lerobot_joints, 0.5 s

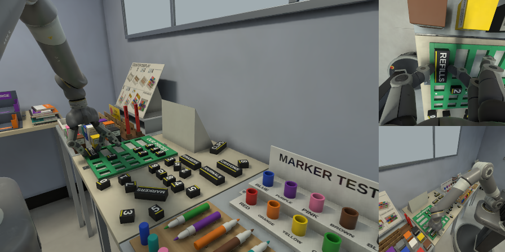R joints -42 35 14 99 -31 53 58, 424 446 892, 8 0 -100, 99 -12 8, 29, tips 0 -29 175, 30 102 174, 0 24 178, -30 101 174. Torso joints 728. Base. Camera 152 -437 1253, 64 70 -32, 73 -68 -3
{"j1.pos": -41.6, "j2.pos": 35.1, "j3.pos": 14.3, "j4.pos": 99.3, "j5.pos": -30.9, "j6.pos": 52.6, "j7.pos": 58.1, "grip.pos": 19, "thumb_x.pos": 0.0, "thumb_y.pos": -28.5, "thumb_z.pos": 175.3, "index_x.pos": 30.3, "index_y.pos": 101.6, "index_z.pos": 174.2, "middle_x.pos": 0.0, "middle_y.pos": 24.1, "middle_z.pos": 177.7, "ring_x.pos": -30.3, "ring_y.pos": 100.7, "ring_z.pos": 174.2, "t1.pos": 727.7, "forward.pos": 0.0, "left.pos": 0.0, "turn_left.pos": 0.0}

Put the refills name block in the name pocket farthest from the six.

{"j1.pos": -41.6, "j2.pos": 34.8, "j3.pos": 14.3, "j4.pos": 99.2, "j5.pos": -30.8, "j6.pos": 53.0, "j7.pos": 58.0, "grip.pos": 25, "thumb_x.pos": 0.0, "thumb_y.pos": -33.5, "thumb_z.pos": 175.6, "index_x.pos": 30.3, "index_y.pos": 102.2, "index_z.pos": 173.9, "middle_x.pos": 0.0, "middle_y.pos": 28.8, "middle_z.pos": 178.2, "ring_x.pos": -30.3, "ring_y.pos": 101.2, "ring_z.pos": 174.0, "t1.pos": 727.8, "forward.pos": 0.0, "left.pos": 0.0, "turn_left.pos": 0.0}
